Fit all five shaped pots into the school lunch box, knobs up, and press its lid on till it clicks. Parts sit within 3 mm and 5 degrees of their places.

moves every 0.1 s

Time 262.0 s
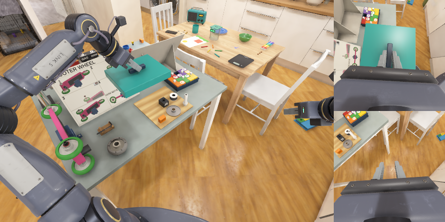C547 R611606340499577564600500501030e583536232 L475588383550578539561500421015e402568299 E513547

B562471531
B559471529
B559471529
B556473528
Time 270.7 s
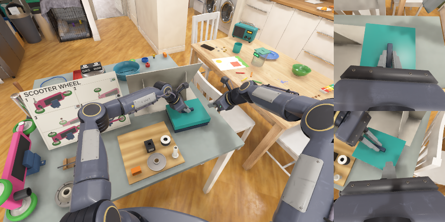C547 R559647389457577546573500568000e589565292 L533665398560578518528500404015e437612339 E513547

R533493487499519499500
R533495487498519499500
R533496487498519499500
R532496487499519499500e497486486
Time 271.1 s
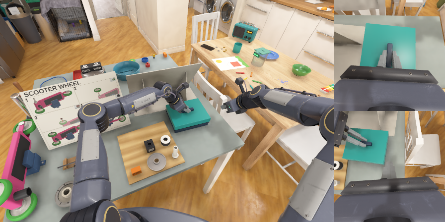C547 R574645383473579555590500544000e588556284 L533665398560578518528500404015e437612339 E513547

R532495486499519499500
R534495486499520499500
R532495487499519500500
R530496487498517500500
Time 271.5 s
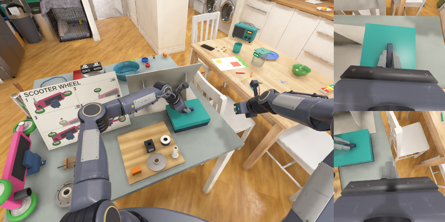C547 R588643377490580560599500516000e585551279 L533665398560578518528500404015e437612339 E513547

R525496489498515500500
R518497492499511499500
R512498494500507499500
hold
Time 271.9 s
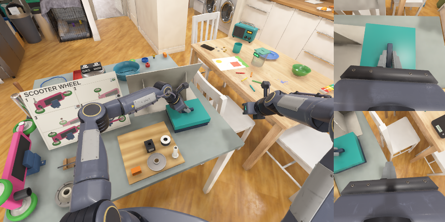C547 R597642374501581559600500499000e581548277 L533665398560578518528500404015e437612339 E513547

R501499499500501500500
hold
hold
L499498499
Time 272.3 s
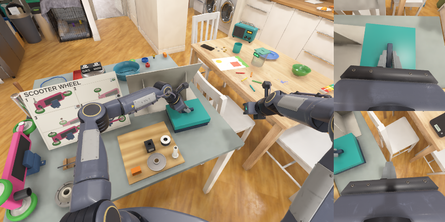C547 R597642374502581559600500498000e580548277 L533665398560578518528500404015e437612339 E513547

L499493499
L500487499
R500499498 L500484498
L500484499
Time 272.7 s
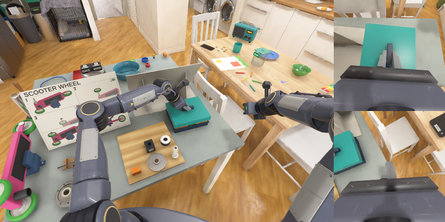C547 R597642373502581559600500498000e580548277 L533660398560578518528500404015e437609338 E513547

L500488499
L500493499
hold
hold
hold
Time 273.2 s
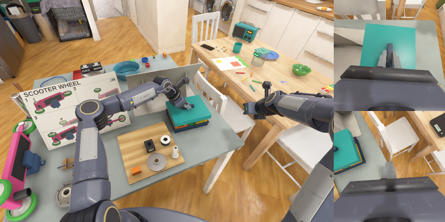C547 R597642373502581559600500498000e580548277 L533658398560578517528500404015e437608338 E513547

R495500501500497500500 L500505499
R489500503500494500500 L500512499
R483501506501491500500 L499514500500499501500
R477502508501487500500 L499513499
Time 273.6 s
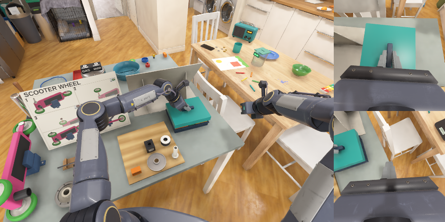C547 R593642375497581559600500506000e582549278 L533662398559579518529500404015e437610338 E513547

R474503509501484500500 L500511498
R471503511502483500500 L500509499
R468503511502482501500 L499504499
R468503511501482501500
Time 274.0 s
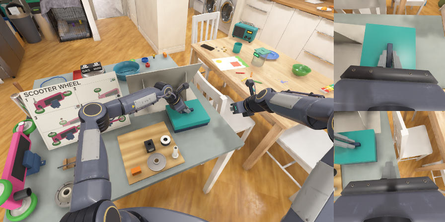C547 R580644380481579558595500531000e586553281 L533666398559579518529500404015e437612339 E513547

R469504511501482501500 L500501499500500500500
R469503511502482501500
R469503510502482501500e507519516
R469503510501482501500e505520517
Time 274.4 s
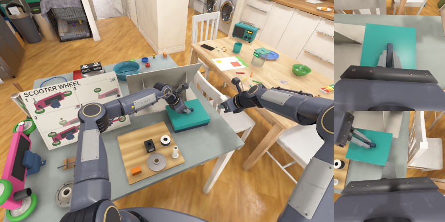C547 R566646386465578552583500556000e589560287 L533666398560578518529500404015e437612338 E513547

R470504510501482501500e502521519
R470506510501483501500e499522520
R474513508501485501500
R479521506501487501500
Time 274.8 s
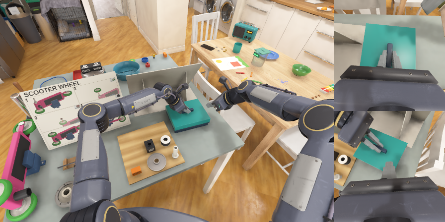C547 R554650390452577542566500575000e589569295 L533666398560578518529500404015e437612338 E513547

R488527503501492500500
R494528501500497500500
R497524500
R499517499
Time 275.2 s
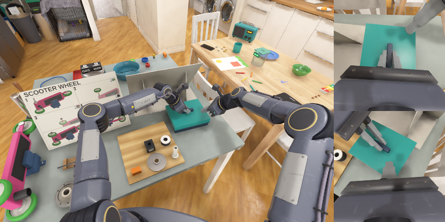C547 R550661392449577538560500580000e589578301 L533666398560578518529500404015e437612338 E513547

R501509498501500500500
hold
hold
hold
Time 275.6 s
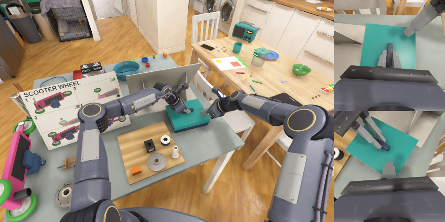C547 R550664391449576539560500580000e590579301 L533666398560578518529500404015e437612338 E513547

R499504500
R500508500
R500508499 L501503499
R499507499 L501506499
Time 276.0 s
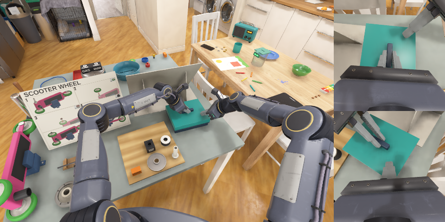C547 R550667392449577539560499580000e590581302 L533666398560578518529500404015e437612338 E513547

R498506500 L502509499
R498508500 L503511499
L503511500
hold
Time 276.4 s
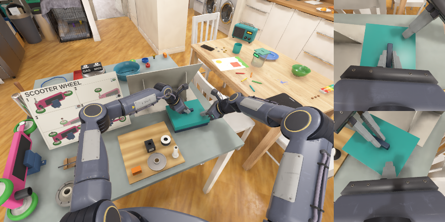C547 R550667393449576540560499580000e591582304 L533667399560578518529500404015e438613340 E513547

hold
R498506500
R499499500 L502506499
R499490499 L501501499
R500474499 L500497498
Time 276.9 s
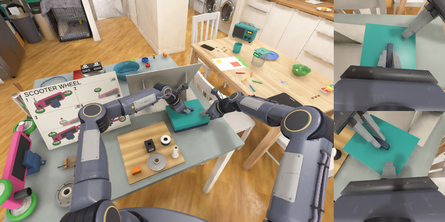C547 R550666392449577539560500580000e590580303 L533666398560578518529500404015e437612339 E513547

R503461497500501500500 L500494498
R511457493500506500500 L500490499
R520463490499512499500 L500488499
R527475489499515499500 L501489498
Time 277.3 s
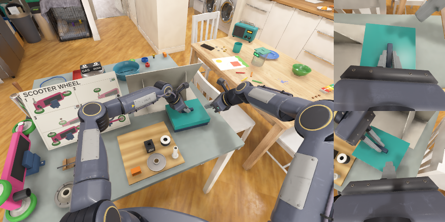C547 R555649390453577543567500574000e589568294 L533665398558579518529500404015e437611338 E513547

R529488488499517499500 L500493498
R531495488499518499500
R530496487499518499500
R531495487499519499500
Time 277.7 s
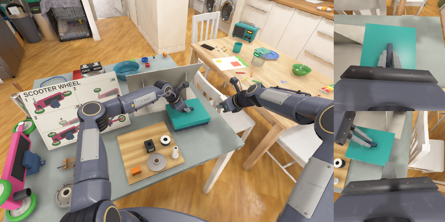C547 R568646385467578553585500553000e588559286 L533664398559579518529500404015e437610338 E513547

R531495487499518499500
R531496487499518499500
R531496487499518500500
R531495486499518500500e494490491
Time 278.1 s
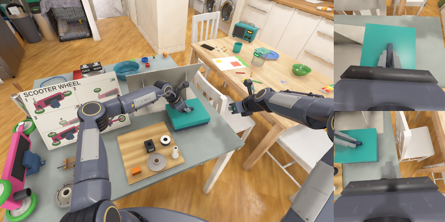C547 R582644379483579559596500528000e586552280 L533664398559579518529500404015e437610338 E513547

R530495486498517499500e492491493
R528495488499516499500e490493496
R523497489499514500500
R517497492499510500500
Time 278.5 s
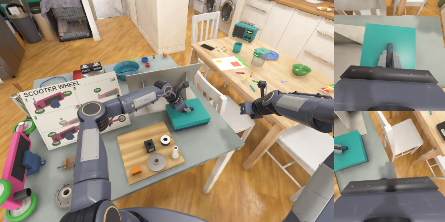C547 R594642374498580559600500504000e582549277 L533664398559579518529500404015e437610338 E513547

R511498494499506500500
R505499496500503500500
hold
R499499499500500499500
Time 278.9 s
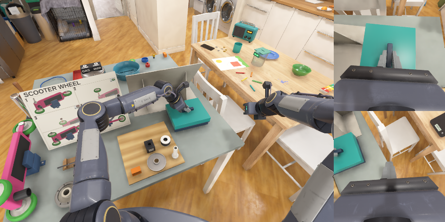C547 R597642373501581559600500498000e581548276 L533664398559579518529500404015e437610338 E513547

hold
hold
L500500499
L500503499
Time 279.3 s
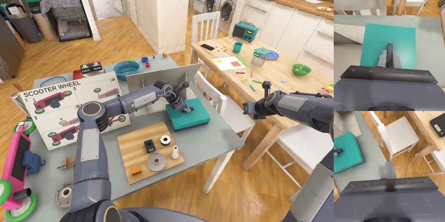C547 R597642373502581559600500498000e580548277 L533665398559579518529500404015e437611338 E513547

L499504498
L499503498501500500521
L499501498
L500500499500500500500
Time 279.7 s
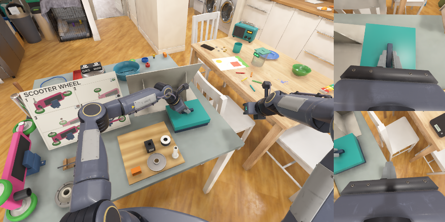C547 R597642373502581559600499498000e580548277 L533666398559578518529501404022e437612338 E513547

hold
L499501499
hold
R500499499 L499499498
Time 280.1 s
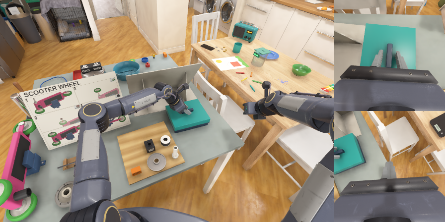C547 R597642373502581559600500498000e580548277 L533667398559579518529500404036e437612338 E513547

L498492498
L496483498
L492473497
L487465495
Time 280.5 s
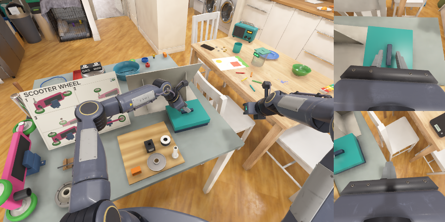C547 R597642373502581559600500498000e580548277 L531660397559579518529500404036e435608338 E513547

L479462492
L471460490
L467462489
L467463489
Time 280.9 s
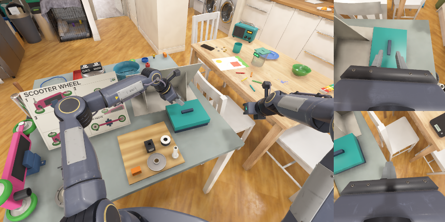C547 R597642373502581559600500498000e581548277 L519643394559579518529501404036e425598332 E513547

L469466489
L475472491
L481479493
L488486495
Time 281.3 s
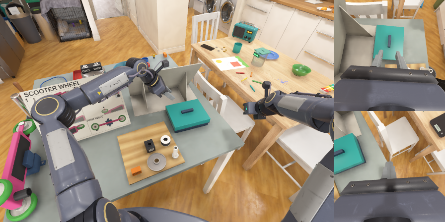C547 R597642373502581559600500498000e581548277 L508631391559579518529501404036e416592326 E513547

L494493497
hold
hold
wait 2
R500499499500500500538
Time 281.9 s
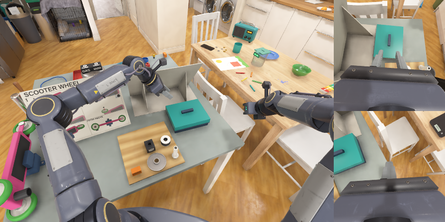C547 R597642373502581559600500498000e581548277 L506629390559579518529500404036e415591325 E513547

hold
hold
hold
hold
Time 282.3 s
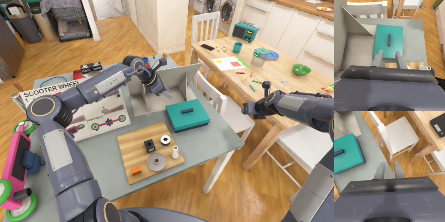C547 R597642373502581559600499498034e581548277 L507629390559579518529500404036e415591326 E513547

hold
hold
hold
hold
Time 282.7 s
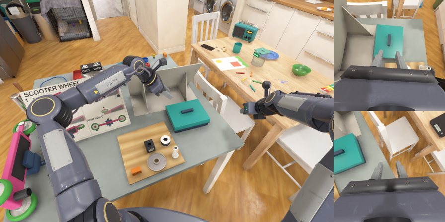C547 R597642373502581559600499498038e581548277 L507629390559579518529500404036e415591325 E513547

hold
hold
hold
hold
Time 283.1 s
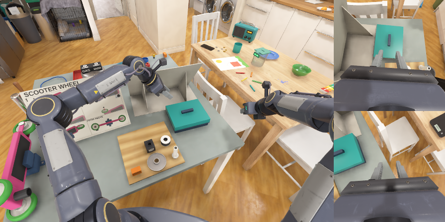C547 R597642373502581559600500498038e581548277 L506629390559579518529500404036e415591325 E513547

done
